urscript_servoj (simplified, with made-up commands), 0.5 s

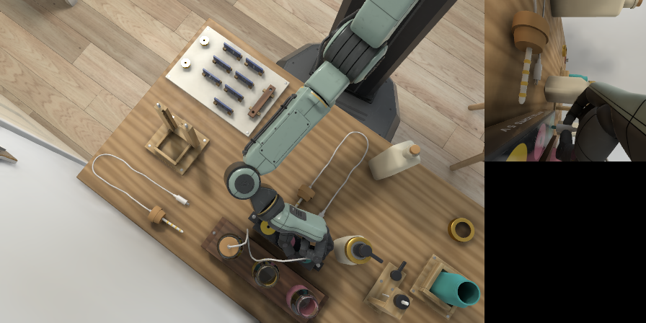R joints 15 18 62 70 -88 -159, 638 86 60, 67 50 -56, -50 85 17, 0, tips 21 43 128, 24 68 131, 8 55 75, -14 52 67. Torso joints 736. Camera 669 -71 1032, -17 -9 -98, -46 89 0
servoj([0.2646, 0.3210, 1.0835, 1.2213, -1.5274, -2.7828])
rq_move(255)
set_thumb([0.021, 0.043, 0.128])
set_index([0.024, 0.068, 0.131])
set_middle([0.008, 0.055, 0.075])
set_ring([-0.014, 0.052, 0.067])
set_torso([0.736])

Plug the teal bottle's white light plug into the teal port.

servoj([0.2692, 0.3374, 1.0157, 1.2358, -1.5186, -2.8290])
set_thumb([0.025, 0.063, 0.117])
set_index([0.029, 0.048, 0.118])
set_middle([0.008, 0.054, 0.075])
set_ring([-0.013, 0.052, 0.067])
